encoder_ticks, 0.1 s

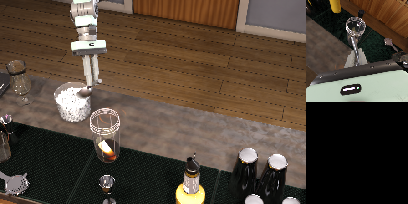R joints 0 11 27 24 68 -28 -41, 759 -84 228, 60 24 -76, 66 -69 30, 14. Torso joints 578. Base. Camera 1928 437 1361, -69 -18 -70, -24 97 -1
2045,2168,2360,2319,2827,1725,1585,14,578,0,0,2048

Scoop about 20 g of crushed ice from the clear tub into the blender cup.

2060,2173,2363,2311,2827,1723,1614,0,578,0,0,2048
